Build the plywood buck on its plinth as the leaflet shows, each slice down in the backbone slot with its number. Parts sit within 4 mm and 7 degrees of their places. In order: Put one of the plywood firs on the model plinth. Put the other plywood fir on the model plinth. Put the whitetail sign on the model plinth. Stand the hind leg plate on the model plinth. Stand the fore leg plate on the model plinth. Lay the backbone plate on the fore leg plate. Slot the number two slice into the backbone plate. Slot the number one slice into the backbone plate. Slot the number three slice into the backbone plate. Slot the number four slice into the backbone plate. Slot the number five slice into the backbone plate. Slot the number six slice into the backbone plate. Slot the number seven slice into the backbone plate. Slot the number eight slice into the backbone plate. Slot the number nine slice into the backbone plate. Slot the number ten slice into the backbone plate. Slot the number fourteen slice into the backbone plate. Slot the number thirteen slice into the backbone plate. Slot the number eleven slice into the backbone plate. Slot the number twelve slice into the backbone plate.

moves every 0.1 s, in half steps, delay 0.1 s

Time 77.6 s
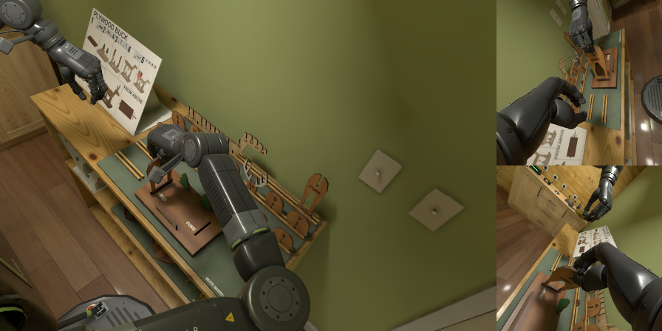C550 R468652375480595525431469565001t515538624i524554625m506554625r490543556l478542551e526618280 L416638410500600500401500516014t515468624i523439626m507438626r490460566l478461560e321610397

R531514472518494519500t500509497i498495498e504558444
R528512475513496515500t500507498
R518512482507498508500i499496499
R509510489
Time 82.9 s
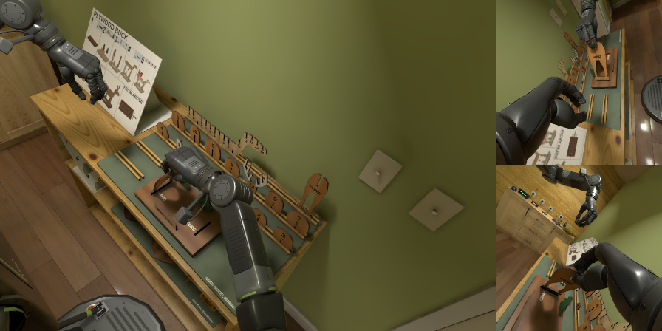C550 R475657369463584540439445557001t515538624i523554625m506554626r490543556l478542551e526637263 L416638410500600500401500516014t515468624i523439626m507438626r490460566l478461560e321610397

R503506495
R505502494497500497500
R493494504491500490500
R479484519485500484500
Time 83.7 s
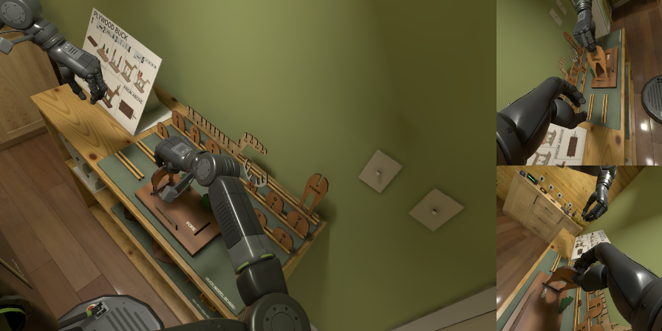C550 R469656374477593527432464564001t515538624i523554625m506554626r490543556l478542551e527623275 L416638410500600500401500516014t515468624i523439626m507438626r490460566l478461560e321610397

R460490535475502474500t501511496i499495498e467432583
R463492530478502477500
R469496522483500484500
R477498513487500491500t500509498i499496499
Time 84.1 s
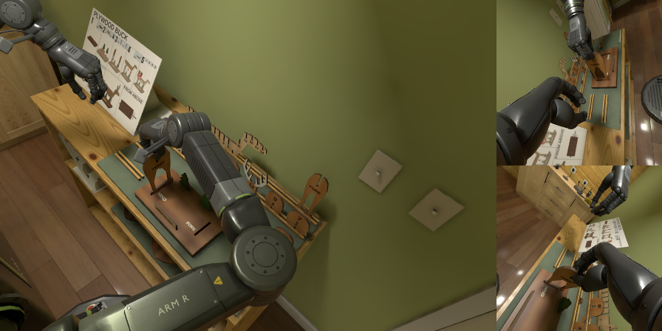C550 R461654382495599510428490569001t515538624i524554625m507554625r490543556l478542551e520609294 L416638411500600500401500516014t515468624i523439626m507438626r490460566l478461560e321609397

R487498504491500499500t500508498m499495498
R496498499497500503500t500507498i500497499m499496498
R501498498499500502500
hold
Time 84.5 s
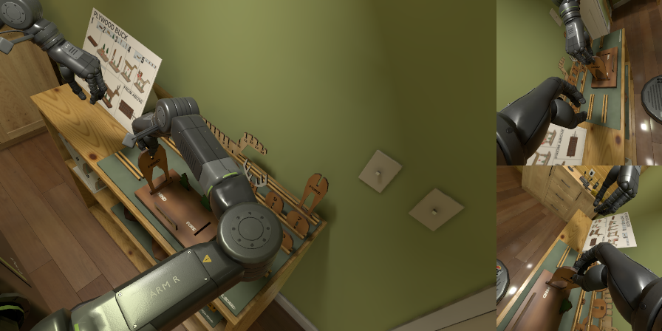C550 R458655384498600502428497569001t515538624i524554626m506554625r490543556l478542551e516607299 L416638411500600500401500516014t515468624i523439626m507438626r490460566l478461560e321610397

hold
hold
hold
R506500506495498504500
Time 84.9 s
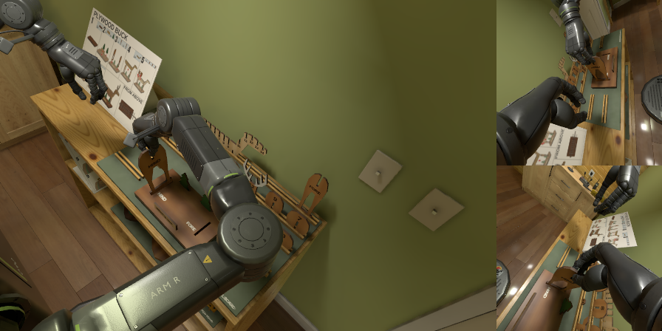C550 R458655384498600502428497569001t515538624i524554625m506554625r490543556l478542551e516607299 L416638411500600500401500516014t515468624i523439626m507438626r490460566l478461560e321610397

R512502513488498508500
R515504516485498511500
R517504514486500510500
R511504509490500509500
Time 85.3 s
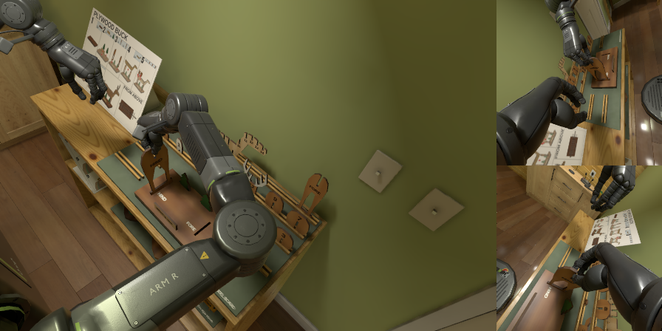C550 R460655386493600495427498568001t515538624i524554625m506554625r490543556l478542551e514610303 L416638411500600500401500516014t515468624i523439626m507438626r490460566l478461560e321610397

R507504504
R504508499
R501510496506500498500
R499508496
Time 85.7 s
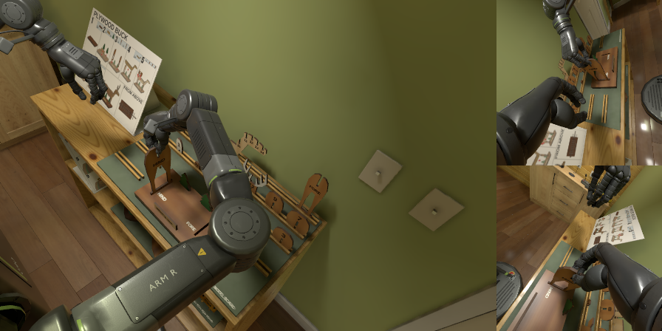C550 R462657388489599490427498568001t515538624i524554625m506554625r490543556l478542551e512612305 L416638411500600500401500516014t515468624i523439626m507438626r490460566l478461560e321610397

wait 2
Rt501506498m500497499
Rt500502500i500499500m500499500
Rt500499500i500501500m500501500
Rt500499500i500501500m500501500
Rt500498500i500502500m500502500
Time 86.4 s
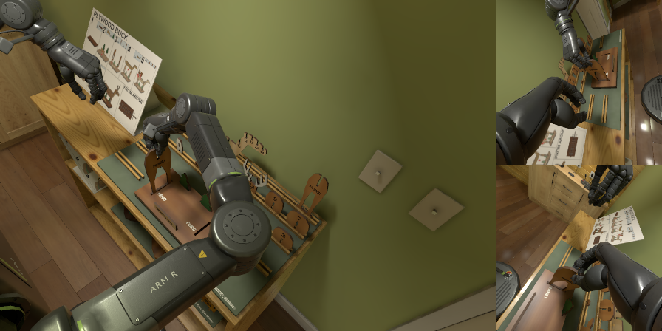C550 R462658388489599492427497568003t515536625i525555626m506554626r490543556l478542551e513613304 L416638411500600500401500516014t515468624i523439626m507438626r490460566l478461560e321610397

Rt500498500i500503500m500503500
Rt500496500i500506500m500506500r500499501l500499501
Rt500497500r500500503
Ri499503500r500499504l500499504
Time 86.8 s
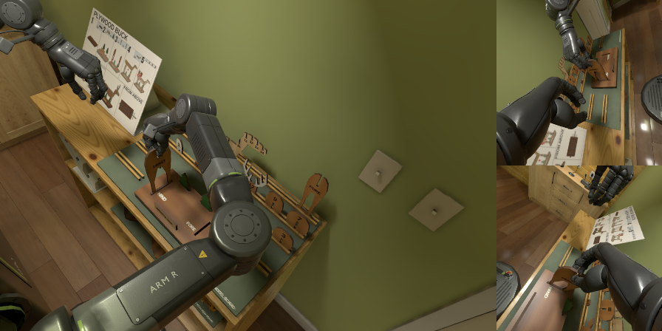C550 R462658388489599492427497568009t515534625i524558626m506558625r490543556l478541551e513613304 L416638411500600500401500516014t515468624i523439626m507438626r490460566l478461560e321610397

Rr500499503
Rr500498506l501499506
hold
Rr500499504l501499504
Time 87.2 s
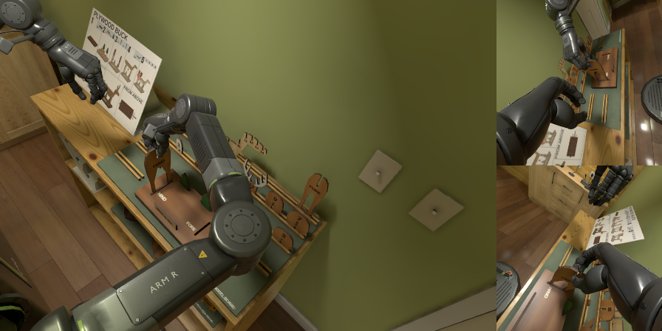C550 R462658388489599492427497568014t515532625i524561626m506561626r490541561l478540556e513613304 L416638411500600500401500516014t515468624i523439626m507438626r490460566l478461560e321610397

Rr500500502
hold
R501494496r500500501
R501476496
